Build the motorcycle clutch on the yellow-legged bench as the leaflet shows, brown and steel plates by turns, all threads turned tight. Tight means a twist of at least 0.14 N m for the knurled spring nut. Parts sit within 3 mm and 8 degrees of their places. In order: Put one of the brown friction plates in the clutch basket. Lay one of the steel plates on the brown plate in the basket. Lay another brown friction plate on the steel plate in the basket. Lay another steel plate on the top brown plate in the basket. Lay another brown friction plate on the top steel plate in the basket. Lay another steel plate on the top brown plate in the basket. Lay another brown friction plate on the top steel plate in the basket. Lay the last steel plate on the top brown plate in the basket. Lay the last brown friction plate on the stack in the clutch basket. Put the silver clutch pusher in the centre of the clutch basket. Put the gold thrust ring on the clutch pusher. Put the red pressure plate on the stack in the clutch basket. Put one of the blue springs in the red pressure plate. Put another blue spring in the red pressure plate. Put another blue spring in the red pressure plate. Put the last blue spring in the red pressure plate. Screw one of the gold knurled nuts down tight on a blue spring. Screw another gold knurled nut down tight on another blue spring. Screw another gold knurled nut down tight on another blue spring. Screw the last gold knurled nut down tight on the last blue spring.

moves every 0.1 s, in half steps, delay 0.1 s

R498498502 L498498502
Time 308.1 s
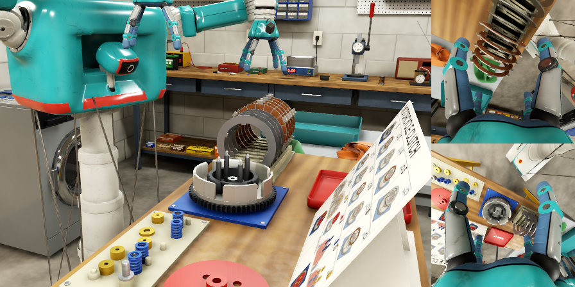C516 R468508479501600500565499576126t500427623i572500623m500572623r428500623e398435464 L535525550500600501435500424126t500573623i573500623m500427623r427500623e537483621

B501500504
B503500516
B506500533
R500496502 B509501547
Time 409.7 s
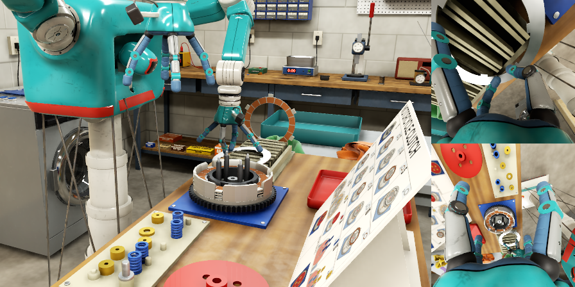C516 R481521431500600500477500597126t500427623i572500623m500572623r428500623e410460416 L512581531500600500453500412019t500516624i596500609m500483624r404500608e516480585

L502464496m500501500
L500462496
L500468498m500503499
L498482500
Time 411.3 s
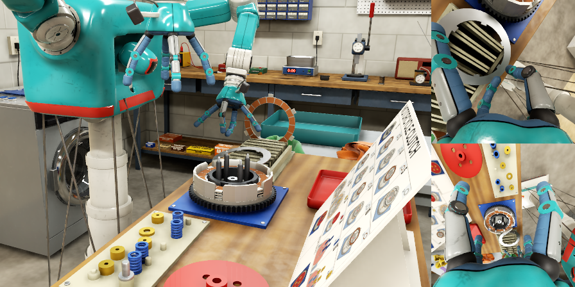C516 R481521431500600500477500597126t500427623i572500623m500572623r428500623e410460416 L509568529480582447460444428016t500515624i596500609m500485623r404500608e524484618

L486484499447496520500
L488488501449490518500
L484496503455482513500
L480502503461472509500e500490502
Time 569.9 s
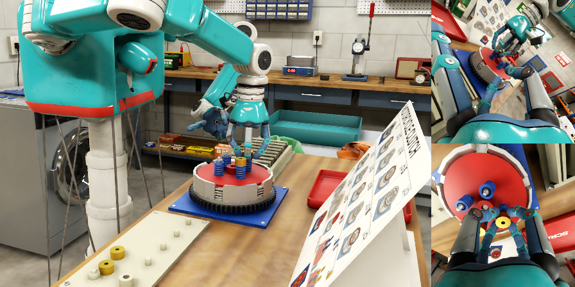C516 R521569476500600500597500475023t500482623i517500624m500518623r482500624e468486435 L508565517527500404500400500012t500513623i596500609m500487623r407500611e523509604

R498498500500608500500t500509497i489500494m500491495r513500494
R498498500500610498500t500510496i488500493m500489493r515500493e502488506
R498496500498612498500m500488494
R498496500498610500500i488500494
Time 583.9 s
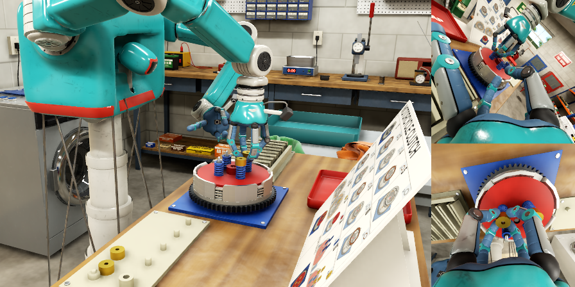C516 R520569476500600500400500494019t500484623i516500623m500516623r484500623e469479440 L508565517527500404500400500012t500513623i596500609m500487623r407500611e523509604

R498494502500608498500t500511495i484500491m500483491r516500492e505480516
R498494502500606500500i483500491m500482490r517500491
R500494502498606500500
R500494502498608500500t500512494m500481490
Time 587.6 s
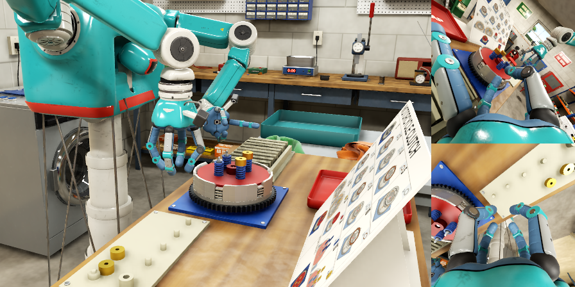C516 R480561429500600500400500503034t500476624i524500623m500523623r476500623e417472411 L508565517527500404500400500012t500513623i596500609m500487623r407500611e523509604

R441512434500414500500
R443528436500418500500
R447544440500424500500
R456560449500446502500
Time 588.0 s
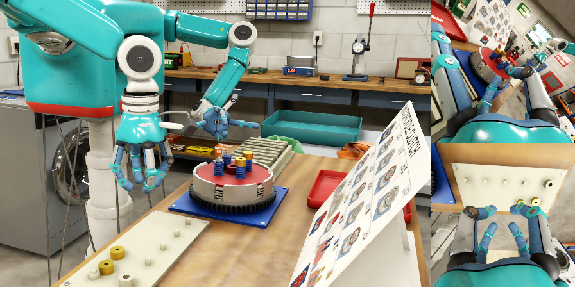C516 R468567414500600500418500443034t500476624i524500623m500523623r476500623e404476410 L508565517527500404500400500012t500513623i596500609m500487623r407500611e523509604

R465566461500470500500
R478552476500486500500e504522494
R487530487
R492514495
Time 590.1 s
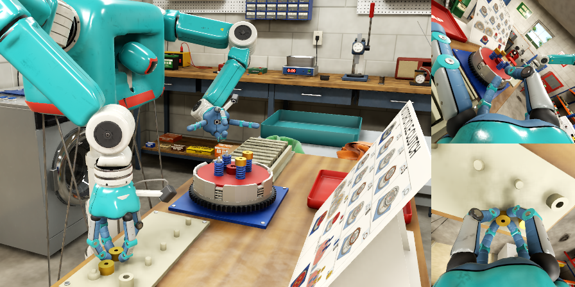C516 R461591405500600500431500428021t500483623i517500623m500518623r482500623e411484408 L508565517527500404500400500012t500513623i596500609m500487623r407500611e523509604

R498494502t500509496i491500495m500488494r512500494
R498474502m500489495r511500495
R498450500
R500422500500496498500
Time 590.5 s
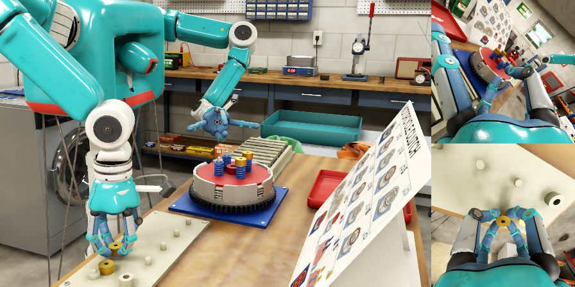C516 R461586405500600500431500428020t500484623i516500622m500517623r483500623e407482408 L508565517527500404500400500012t500513623i596500609m500487623r407500611e523509604

R502402504500486500500
R507402514500462500500
R516416523500436500500t500509496i491500496m500487494r513500494
R523440534500420500500t500508497i492500497m500489495r511500495
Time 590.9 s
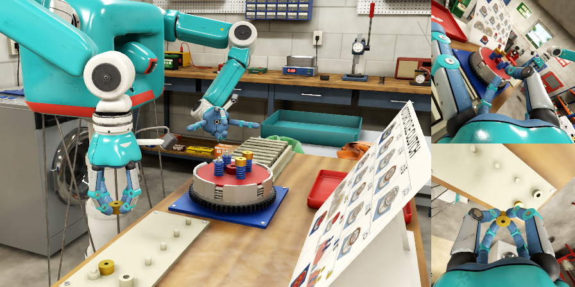C516 R463566408500600500454500411019t500484623i516500622m500517623r483500623e398477410 L508565517527500404500400500012t500513623i596500609m500487623r407500611e523509604

R530462546502414502500t500509496i491500496m500487494r513500494
R538478555502412502500t500510495i489500495m500485493r514500493e540490499
R545488563500412500500t500511494i487500494m500484492r516500492e552490500
R547490567500412500500e560492501
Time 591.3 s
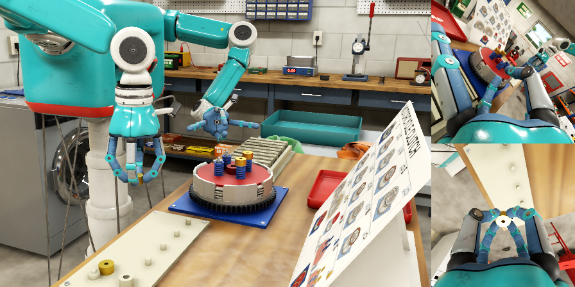C516 R471560420500600500519500402019t500485623i516500622m500517623r483500623e406475410 L508565517527500404500400500012t500513623i596500609m500487623r407500611e523509604

R545494569502414500500t500507496i492500496m500489495r511500495
R547494569502414500500
R545494569500412500500
R547494569500412500500
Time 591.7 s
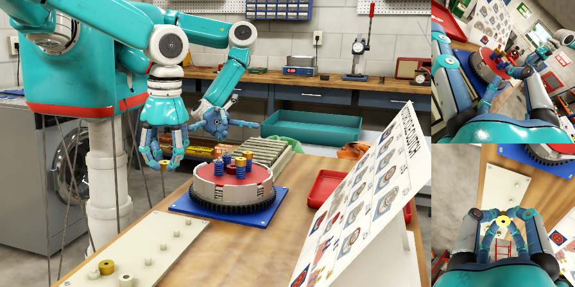C516 R481560435500600500575500434020t500484622i516500622m500517623r483500623e420475411 L508565517527500404500400500012t500513623i596500609m500487623r407500611e523509605

R547494569502412500500e571496517
R547492569502412500500
R547492569500412500500
R548494573500414500500
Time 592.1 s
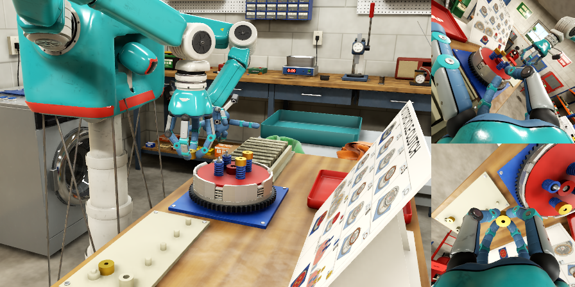C516 R493559452499600500600501504020t500484622i516500622m500517623r483500623e436475415 L508565517527500404500400500012t500513623i596500609m500487623r407500611e523509604

R550494576502418500500
R552498574502436498500e575504540
R545504569500458498500
R527512544500478500500
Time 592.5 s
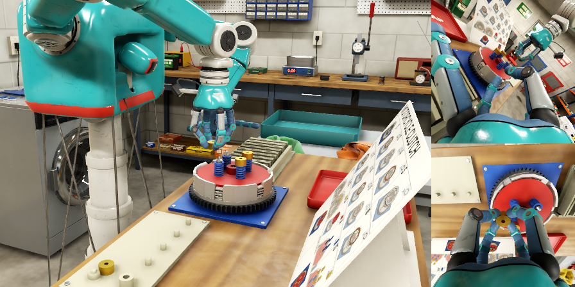C516 R503559466500600500590500543020t500484622i516500622m500517623r483500623e452476424 L508565517527500404500400500012t500513623i596500609m500487623r407500611e523509604

R511520517
R502514502
R498504502
R498500502500500498500
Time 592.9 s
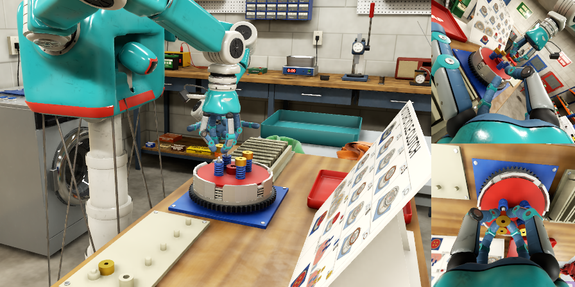C516 R505562469500600500589500546019t500484622i516500622m500517623r483500623e455478425 L508565517527500404500400500012t500513623i596500609m500487623r407500611e523509604

hold
hold
hold
hold
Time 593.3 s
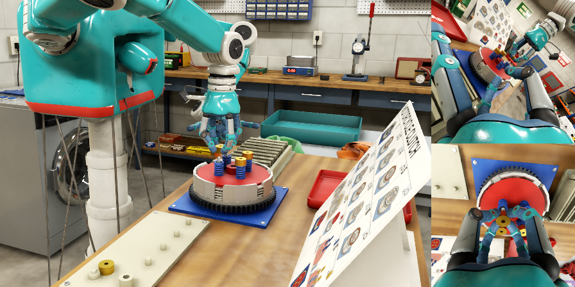C516 R505563469500600500589500546019t500484622i516500622m500517623r483500623e455478425 L508565517527500404500400500012t500513623i596500609m500487623r407500611e523509604

Ri493499497
R496502500
R494506500
R494508500
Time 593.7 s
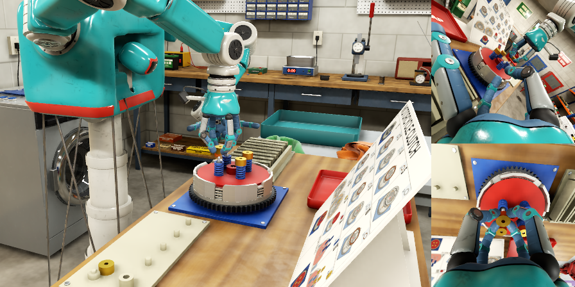C516 R504564469500600500589500546020t500484622i516500622m500517623r483500623e455479425 L508565517527500404500400500012t500513623i596500609m500487623r407500611e523509604

R494508500
R496508500
R498508500
R500508500
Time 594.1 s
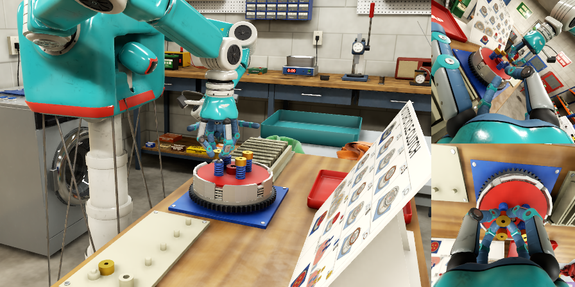C516 R504566469500600500589500546019t500484622i516500622m500517623r483500623e455480425 L508565517527500404500400500012t500513623i596500609m500487623r407500611e523509604

R498510500
R498506500
hold
Rt500509497i491499496m501487494r512499495
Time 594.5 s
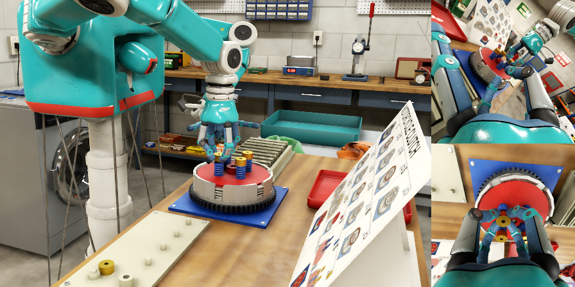C516 R504567469501600500589499546019t500484622i517500622m500517623r483500623e456481425 L508565517527500404500400500012t500513623i596500609m500487623r407500611e523509604

Rt500510496i489499495m501485493r514499494
Rt500511495i487499494m501484492r515499493
R498500500500516500500i487499494r515499492
R498500500500546500500i488499494r515499492
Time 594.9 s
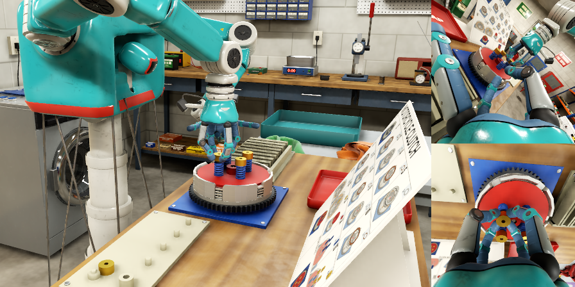C516 R504567469500600500591499542019t500485623i516500622m500517623r484500623e455481425 L508565517527500404500400500012t500513623i596500609m500487623r407500611e523509604

R498500500500574500500i488499494r515499492e504494506
R498500500500592500500
R498500500500602500500
R498500500500606500500
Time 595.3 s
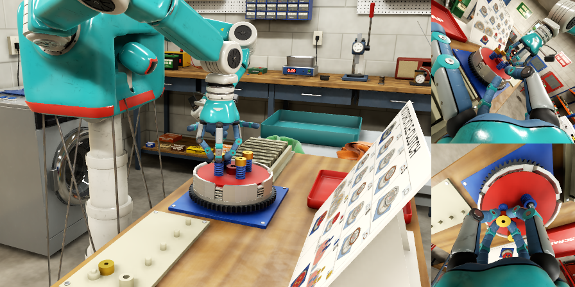C516 R504567469500600500598500479019t500485623i516500622m500517623r484500622e456480426 L508565517527500404500400500012t500513623i596500609m500487623r407500611e523509604

R498500500498606500500e504492506
R498500500498606500500
R498500500500606500500
R498500498500606500500e502494504
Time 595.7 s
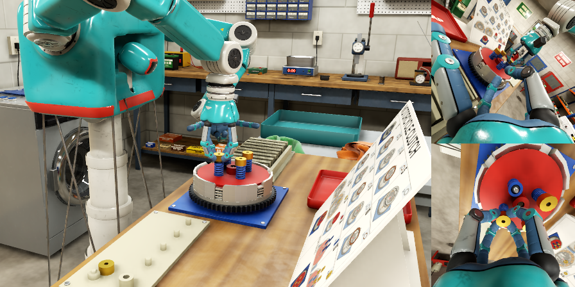C516 R504567469500600500554500416019t500485623i516500622m500517623r484500622e456479426 L508565517527500404500400500012t500513623i596500609m500487623r407500611e523509604

R498500498500606500500
R498500500498606500500
R498500498498606498500t500511494i488499494m501484492r514499493
R498500498500606498500e502490506
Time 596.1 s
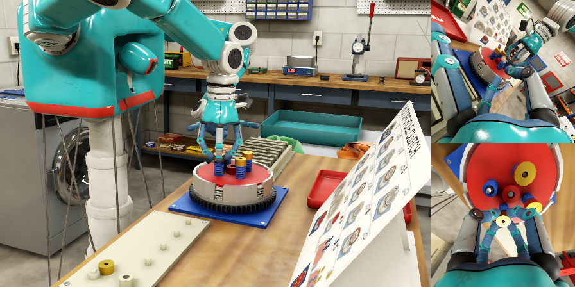C516 R504567469500600500477500403019t500485623i516500622m500517622r484500622e457477427 L508565517527500404500400500012t500513623i596500609m500487623r407500611e523509604

R498500498500604500500
R498500500498606500500i488499495m501484492r515499493
R498500500498606500500i488499495m501484492r515499493
R498500498500604500500i488499495m501484492r515499493e502490506
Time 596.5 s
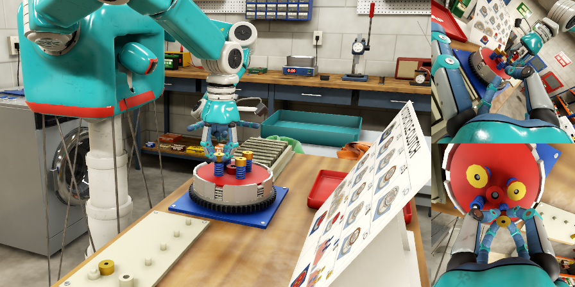C516 R504568469500600500415500448019t500485623i516500622m500517622r484500623e457476428 L508565517527500404500400500012t500513623i596500609m500487623r407500611e523509604

R496500500500604500500i488499494m501484491
R496500500498604500500i488499494m501484491r515499492
R498500500498604500500i488499494m501484491r515499492
R498498500500604500500i488499494m501484492r515499492e505488510
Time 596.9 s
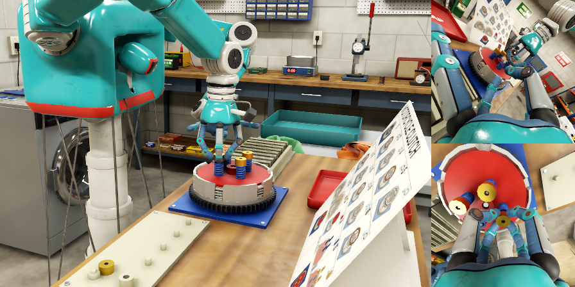C516 R504568469500600500403500524019t500485623i516500622m500517622r484500622e458473430 L508565517527500404500400500012t500513623i596500609m500487623r407500611e523509604

R496498500500604500500i488499494m501484492r515499493
R498500500498604500500t500510496i491499496m502486494r512499495
R498500500498604500500t500508496i493499497m502489495r510499496
R498498502500604498500t500509496i491499496m502487494r512499495
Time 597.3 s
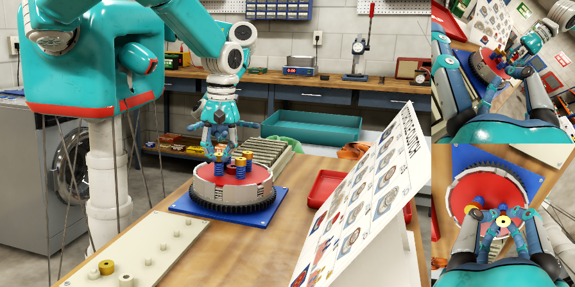C516 R504568469500600500448500586019t500484623i516500622m500517622r483500623e459471432 L508565517527500404500400500012t500513623i596500609m500487623r407500611e523509605

R498498502500604498500t500510495i490499495m502485493r513499493e505486512
R498500502500604500500t500512494i488499494m502484492r515499492
R498500502500594500500t500506497i494499497m501491496r508499496
R498498502500572500500t500499500i500500501m500501500r500500501
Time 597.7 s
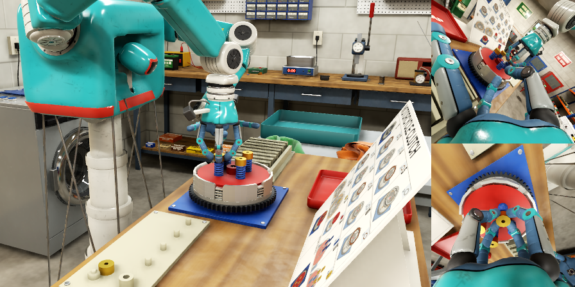C516 R504568469500600500521500598019t500484623i516500622m500517622r484500622e460468434 L508565517527500404500400500012t500513623i596500609m500487623r407500611e523509605

R498498502500546500500t500498500i502500500m500502500r498500500
R498500502500520500500t500497500i503500500m500503500r497500500
Rt500497500i504500500m500504500r496500500
R498498500t500497500i504500500r496500500
